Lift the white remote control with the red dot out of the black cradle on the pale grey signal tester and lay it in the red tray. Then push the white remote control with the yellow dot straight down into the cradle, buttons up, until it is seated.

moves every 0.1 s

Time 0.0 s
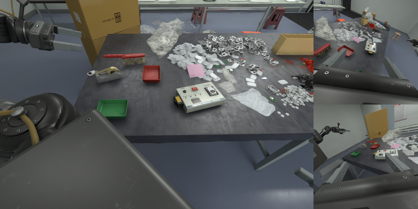C549 R588584285434507575575504566110e627605176 L434559376589533531534495406110e362556291

L500500500500500500460
L506502500500500500460
L515506501500500500460
L527512503500500501461
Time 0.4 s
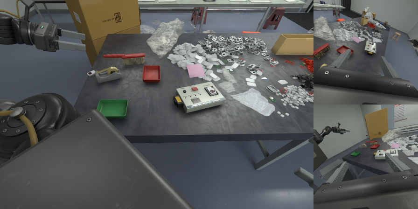C549 R588584285434507575575504566110e627605176 L438561376589533531534495406079e362557292

L538516505499500502500
L545519506499500504500
L549520506499501505500
L551522505498501507500e509497540
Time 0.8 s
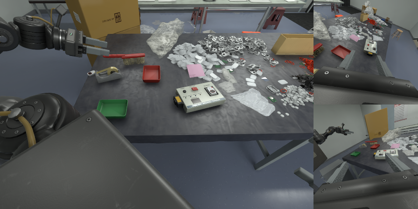C549 R588584285434507575575504566110e627605176 L457569379587539529533495406062e364559302

L550522505498501508500
L550521506498501509500
L551521505498501509500
L551522505498501509500
